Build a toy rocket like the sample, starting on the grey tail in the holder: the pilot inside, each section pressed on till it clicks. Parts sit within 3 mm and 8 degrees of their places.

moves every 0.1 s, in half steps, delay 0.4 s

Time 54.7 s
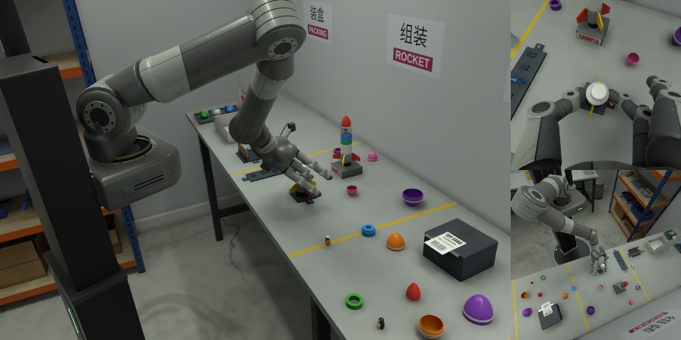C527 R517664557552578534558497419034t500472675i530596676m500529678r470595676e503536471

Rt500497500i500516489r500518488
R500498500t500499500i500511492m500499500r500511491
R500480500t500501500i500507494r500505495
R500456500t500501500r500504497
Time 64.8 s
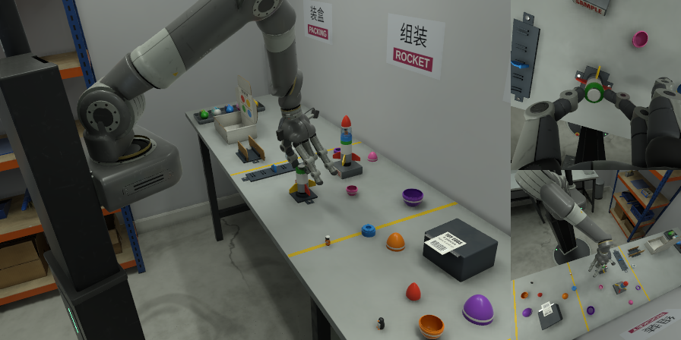C527 R519656557512599507560499420033t500468676i530608670m500524678r470606670e494518483

Rt500497500i500498501m500502500r500501500
Rt500496500m500503500
Rt500495500m500504500
Rt500495500i500507495m500508500r500508494
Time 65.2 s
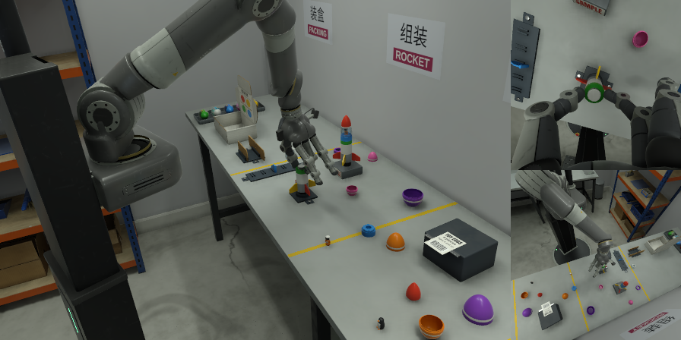C527 R518656557512599508560499420033t500468676i530610669m500525678r470605671e494518483

Rt500498500i500512491r500513491
Ri500513490r500514490
R500496500i500510492m500503500r500510493
R500478500i500506495r500507495
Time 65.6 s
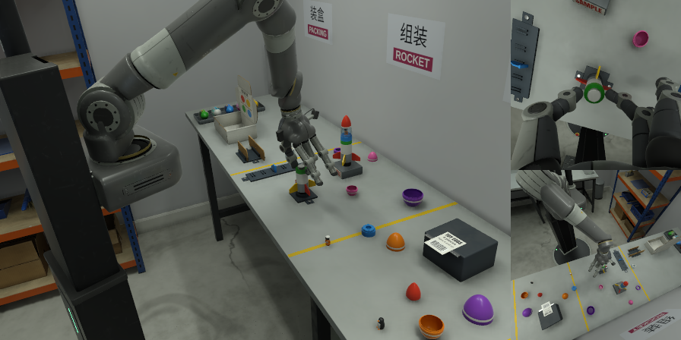C527 R518657556512599507560499420041t500464676i530608670m500528678r470607670e495519483

R501458496i500504497
R512446481501508496500m500501500r500502498
R525448460501516492500i500501499
R539474440503522488500r500503497e473466470
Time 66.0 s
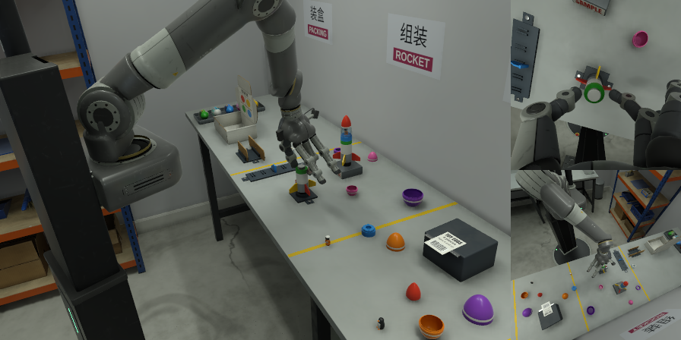C527 R519656556512599507560499420049t500462676i530621660m500534678r470622660e494518483

R550506423503528486500i500502498
R558524415504532484500
R556524415504532484500
R553522416505532483500e493492497
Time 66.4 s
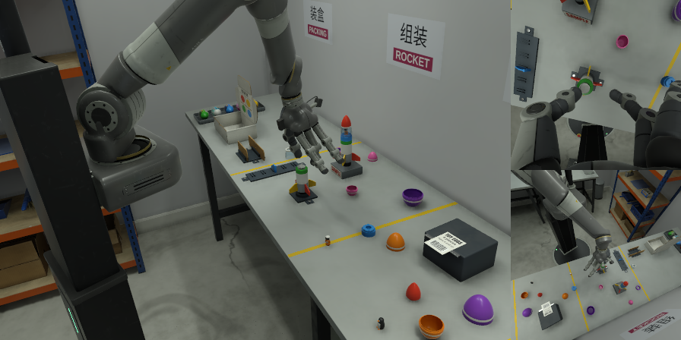C527 R521646552516598507555497417050t500462676i530624658m500535678r470622659e489510479

R553522416503532482500e500500494
R555524416502532484500e508510490
R555524416502532484500e514518480
R554524418505532483500e518526471
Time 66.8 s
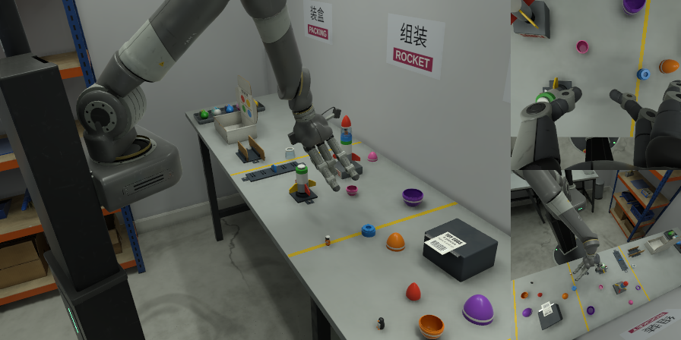C527 R535650532530595505531495405050t500462676i530623659m500535678r470622659e485506475

R553528420505532483500e523534464
R544546434503526486500e534552464
R534560453500520489500e539564468
R519558475500512494500e534558479
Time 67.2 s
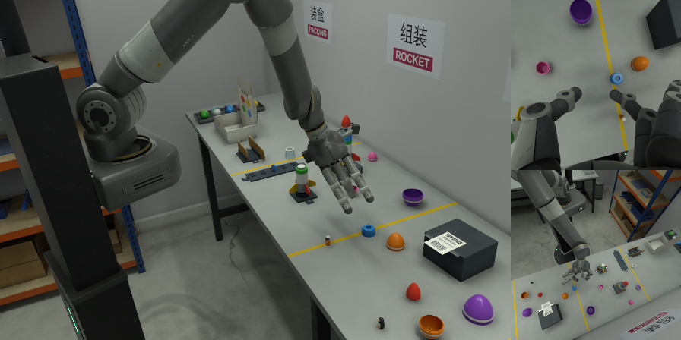C527 R547655513541591499507496400050t500462676i530623659m500535678r470622659e487508472

R506544491
R499522497499500497500
hold
R499500502
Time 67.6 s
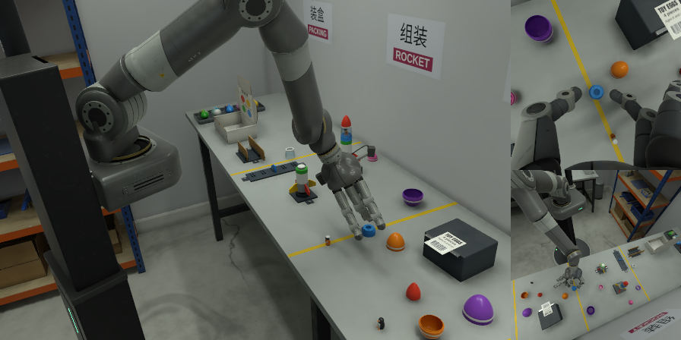C527 R556666500548587493488498401050t500462676i530623659m500535678r470622659e493519464

hold
R500504500
R500518500
R500534500
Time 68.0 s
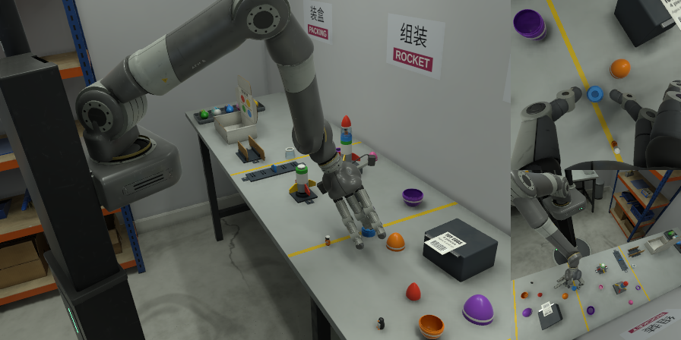C527 R556670500550587492488498401050t500462676i530623659m500535678r470622659e497524463

R500538500
R500534500
R500520500
hold
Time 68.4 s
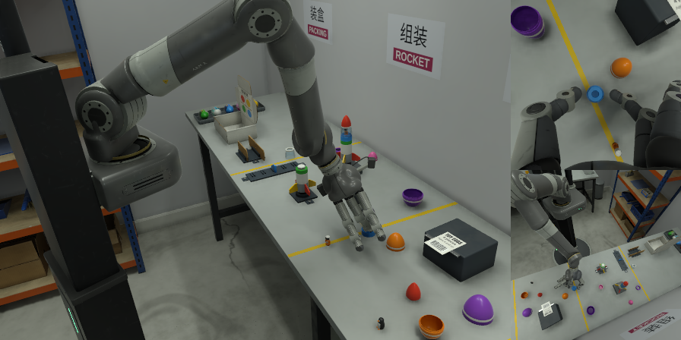C527 R556673500549587492488498401050t500462676i530623659m500535678r470622659e498526463

hold
Rt500504500i500502498m500496500r500503498
Rm500495500
Rt500505500m500495500
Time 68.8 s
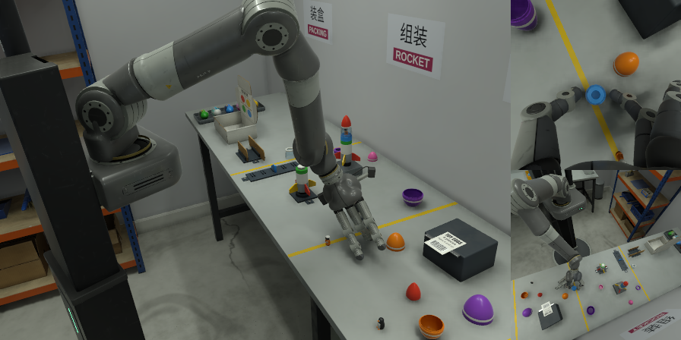C527 R557678500550586492488498401050t500463676i530623659m500535678r470622659e500532463

Rt500505500m500495500
Rt500505500m500495500
Rm500495500
Rt500504500m500495500
Rt500499500m500499500
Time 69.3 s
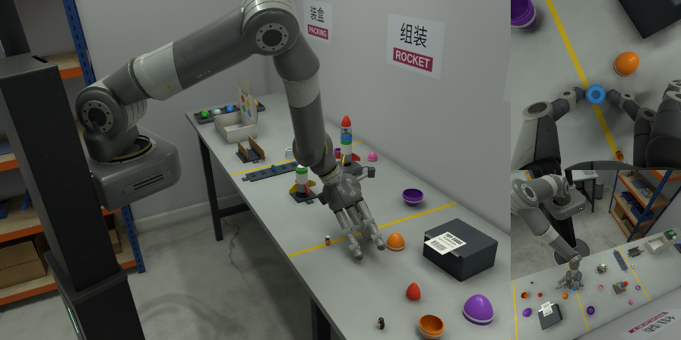C527 R556678500550587493488498401043t500466676i530622659m500531678r470624657e500532463

Rt500503499i500501499m500496498r500498502
R500502500i500498502m500494498r500493506
R500498500t500505499i500495504
R500480500t500504499i500495504r500492506
R499456504i500496503m500496499r500492506e482464501
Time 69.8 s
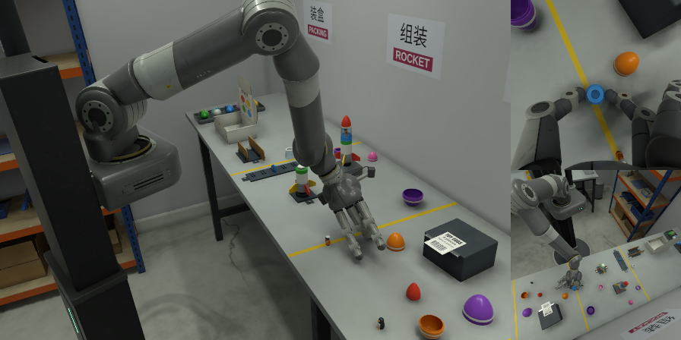C527 R556678500550587493488498401035t500469676i530622659m500527678r470625657e500532463

R492430514500496500500t500503499m500497499r500492506
R482416523500490500500i500502498
R469420546500482500500i500504497
R457436565500476500500m500496499e462442519
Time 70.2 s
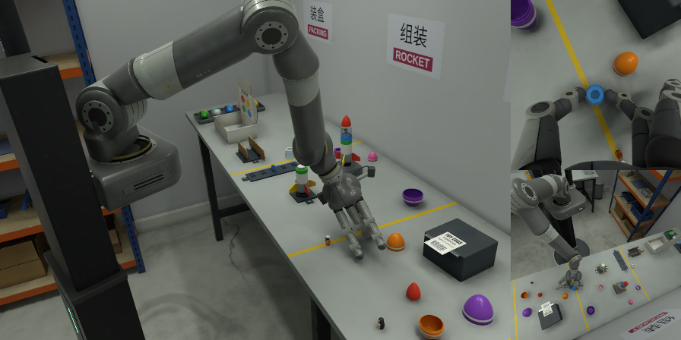C527 R556678500549587492488498401033t500469676i530618663m500526678r470619662e500530463

R448454576499470502500e473460519
R443466583499468502500e478470522
R442472585500468500500i500501499m500495499r500499500
R442474585500468500500m500494499r500498501
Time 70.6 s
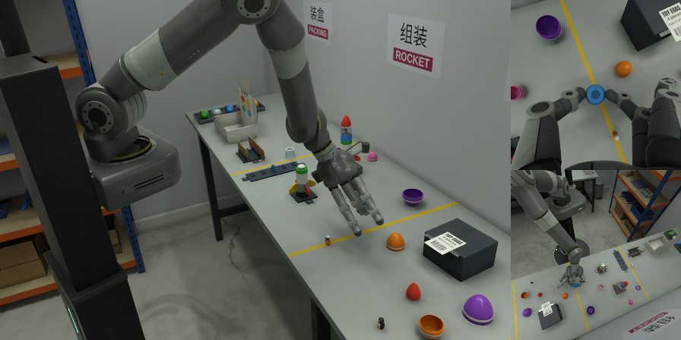C527 R552660506550586496496499400034t500470675i530612668m500527678r470610668e491515466

R442472585502466501500i500499500r500497501
R442472585502466501500r500497502e484478524
R443472583500468500500t500504500i500502499e483480526
R443476583500468500500e484484530
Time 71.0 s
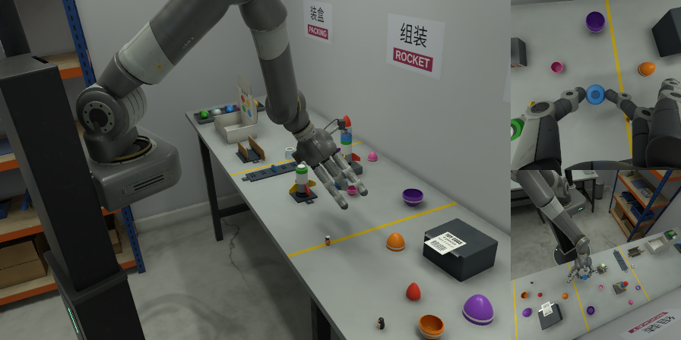C527 R540652524550587507519498402034t500470675i530615665m500527678r470610669e486508470

R447488578502470501500t500503500m500496499e493494527
R456504566502474501500i500503498r500501499e510510523
R474524539499484502500r500503498e525526512
R492534514i500502498e532536502
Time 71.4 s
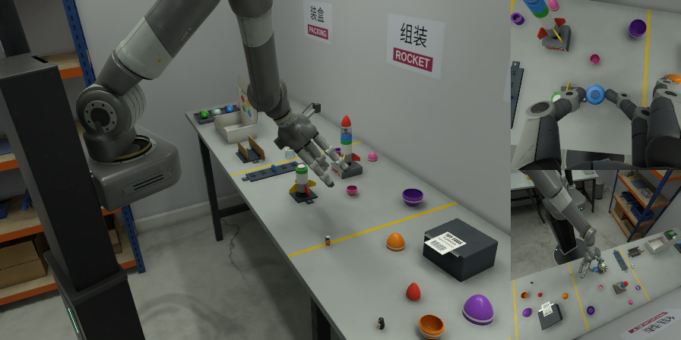C527 R527646542546586520543498410033t500470675i530610669m500526678r470607670e482503477

R499524502502498501500r500503498e521524496
hold
hold
R500500500
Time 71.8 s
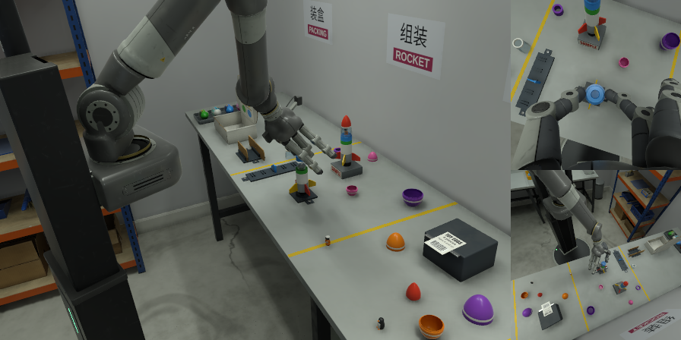C527 R518646557542587528559498419033t500470676i530615665m500526678r470607670e483504483

R500502500
R501508498
R499514497
R499520497
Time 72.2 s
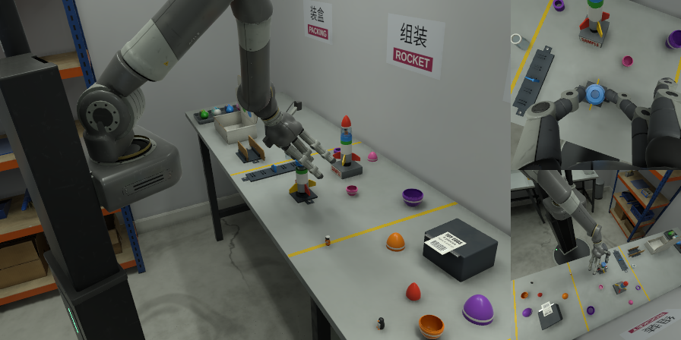C527 R518649557541587529559498420033t500470676i530611668m500526678r470609668e486507482

R501522498
R500514500
hold
hold
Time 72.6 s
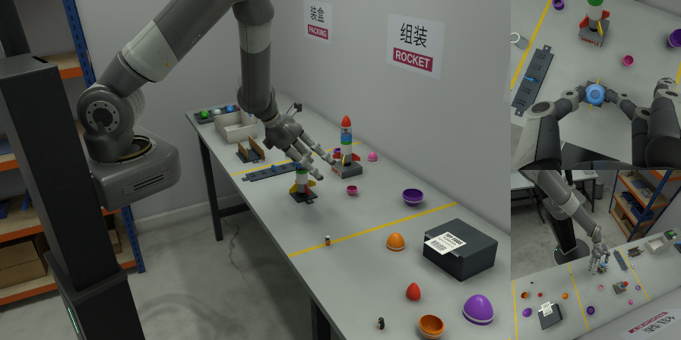C527 R518651557541587529559498420033t500470676i530611668m500526678r470610668e487509482

hold
Rt500509497i500506495m500487496r500502499
Rt500519493i500505496m500472489r500500501
Rt500530487i500503498m500457478r500496503
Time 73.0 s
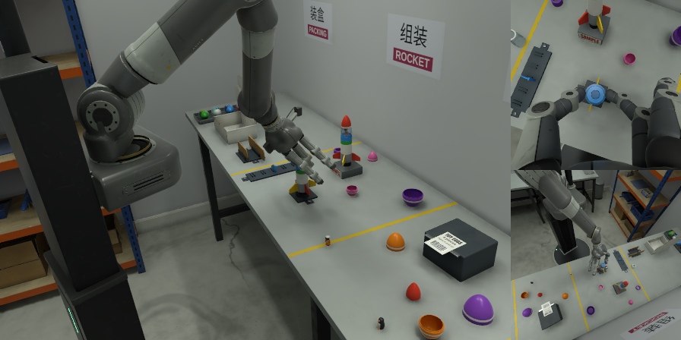C527 R518654556541586529559498420034t500470676i530611668m500526678r470610668e490512482

Rt500532486i500501499m500454475r500493505
R500504500i500499500m500454475r500495503
R500508500i500497502r500495503
R500512500i500494504
R501516498i500492505r500496502
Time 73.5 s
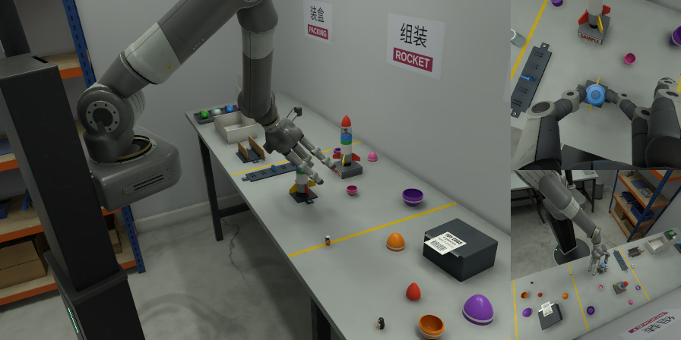C527 R518654556541586529559498420030t500472675i530611668m500525677r470609669e490512482

R501520498i500495503
R500522500
R498524499i500498501r500497501
R499524497
